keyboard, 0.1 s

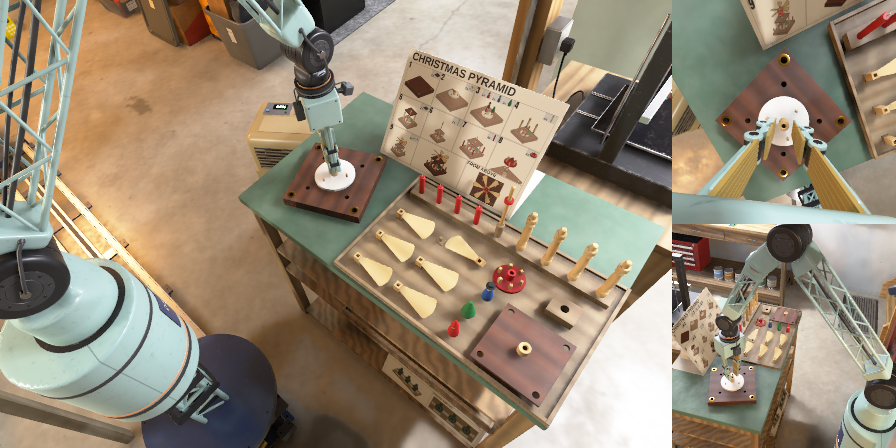R -119 805 788, 1 100 0, 26 0 -97, 33. Base. Camera 903, -11 81 58, 99 13 0

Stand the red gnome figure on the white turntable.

> a2 r23 s6
